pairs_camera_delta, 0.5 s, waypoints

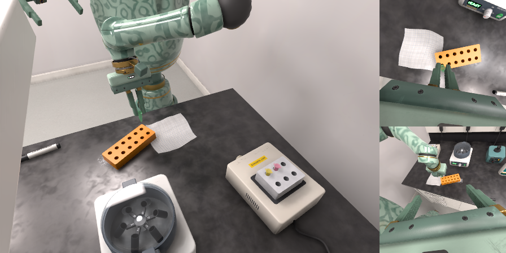R -362 -311 633, 62 78 5, -62 53 -57, 110. L -151 -48 681, 15 87 47, -89 33 -32, 12. Camera 540, -2 -72 -69

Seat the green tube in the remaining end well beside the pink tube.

R: position x=+0 y=+0 z=+0 | L: position x=+88 y=-8 z=-69 rotation rx=+0.1 ry=-0.4 rz=-0.4 grip=-4
